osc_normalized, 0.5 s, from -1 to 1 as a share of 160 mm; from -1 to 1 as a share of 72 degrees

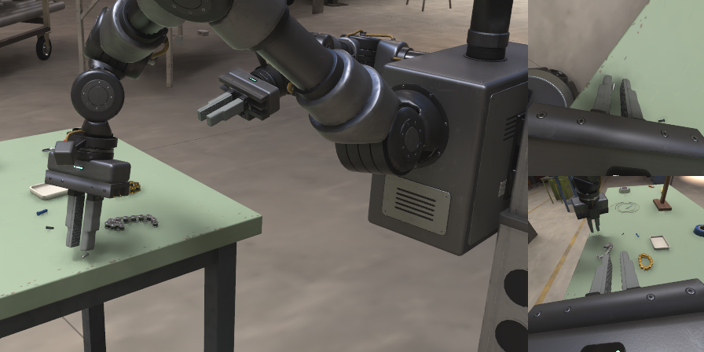R 405 279 138, 7 96 -26, 99 -3 16, 14. L 337 593 31, -8 25 -97, 95 32 0, 15. Camera -474 1112 503, 62 -69 -37, -73 -68 4

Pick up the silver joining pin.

[-0.003, 0.029, 0.000, 0.023, 0.056, -0.018, 0.74, 0.000, 0.000, 0.000, 0.000, 0.000, 0.000, 0.74]
